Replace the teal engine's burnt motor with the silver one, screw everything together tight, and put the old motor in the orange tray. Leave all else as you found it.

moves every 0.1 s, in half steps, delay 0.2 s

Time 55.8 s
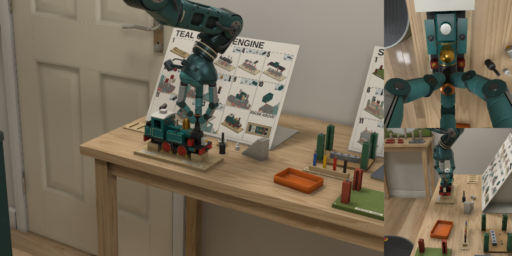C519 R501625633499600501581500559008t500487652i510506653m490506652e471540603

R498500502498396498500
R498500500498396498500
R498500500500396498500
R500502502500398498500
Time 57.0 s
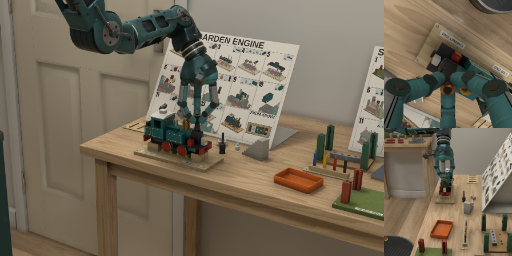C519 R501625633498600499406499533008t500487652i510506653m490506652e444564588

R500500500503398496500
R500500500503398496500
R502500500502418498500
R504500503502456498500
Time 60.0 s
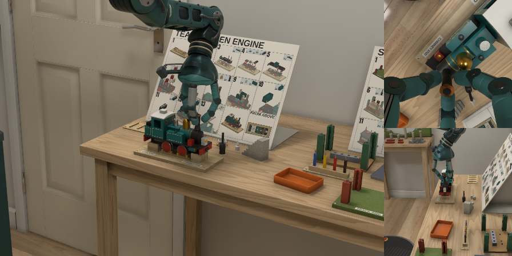C519 R501625633501600500548500588018t500483652i515509653m485509652e467542605

R502500500500604502500
R502500498500604500500
R500500498502602500500
R498500498502602500500
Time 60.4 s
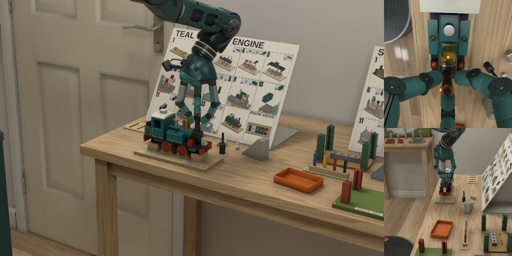C519 R502625633500600499594500533018t500483652i515509653m485509652e471542600

R498500498502602500500
R500502498500602500500
R500502500500602500500
R500500500500602500500
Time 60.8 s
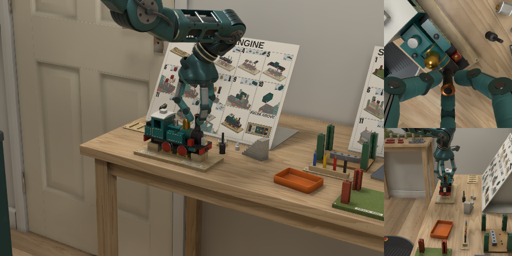C519 R501625633500600500593500462018t500483652i515509653m485509652e465554589

R498500498500604500500
R498500498500604500500
R498500500502602498500
R498500500500602498500
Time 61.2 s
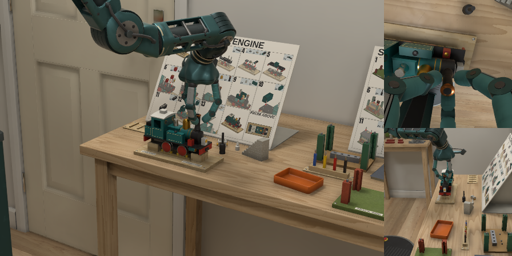C519 R502625633499600499543500410018t500483652i515509653m485509652e455563581

R498502500500602500500
R498502500500602500500
R498500500500602498500
R500500502500582498500
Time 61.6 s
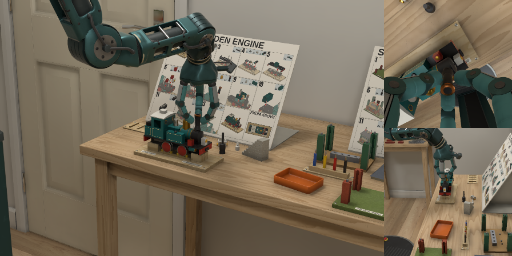C519 R501625633499600500473499404018t500483652i515509653m485509652e445568576

R500500502500542498500
R500500502500512500500
hold
hold
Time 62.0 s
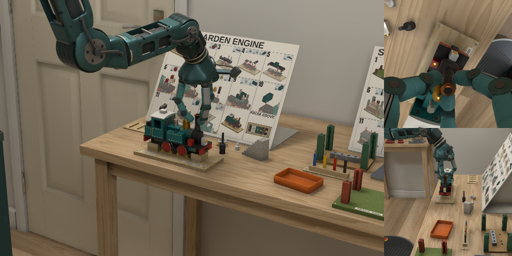C519 R501625633500600500440500420018t500483652i515509653m485509652e441569575

Rt500505500i496497500m504498500
hold
Rt500505500
Rt500503500i495497500m504498500
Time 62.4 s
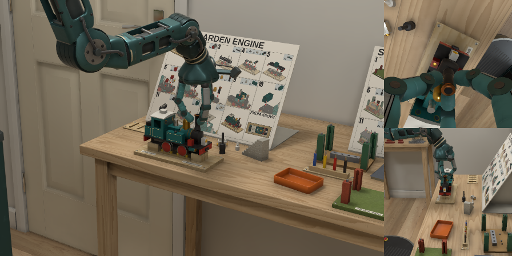C519 R501625633500600500440500420013t500486653i513508653m487508652e441569576

Rt500500499i499500499m504498500
Rt500503499i496498498m502499499
Rt500507497i491495495m507496496
Rt500511495i487492493m511494493
R500500500500492500500t500509496i489494494m509495495
R500500500500476500500t500508496
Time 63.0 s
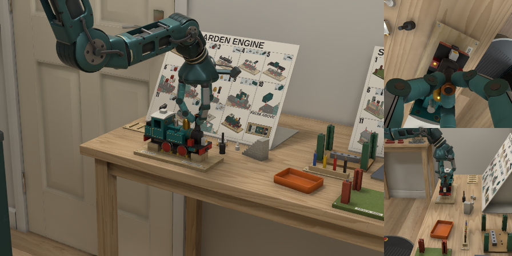C519 R501625633500600500440500420009t500488653i512507653m489506652e441569576

R500500500500450500500
R500500500500422500500
R500500500500404500500
R500500500500400500500t500509495i488493493m510494494
